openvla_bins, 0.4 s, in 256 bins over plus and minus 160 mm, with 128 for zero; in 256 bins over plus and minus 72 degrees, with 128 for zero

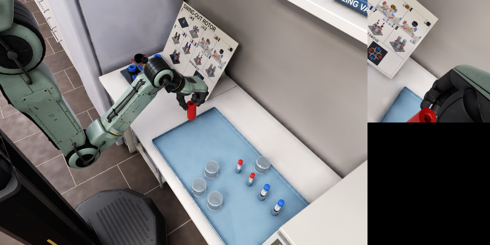R 28 -72 1018, 4 62 79, 84 -44 31, 29, tips 20 31 149, 31 79 150, 8 80 150, -14 51 68. Base. Camera 949, -2 -62 -79

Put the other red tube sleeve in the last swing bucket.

83 67 168 128 116 112 30 128 128 128 128 128 128 128 128 128 128 128 128 128 128 128
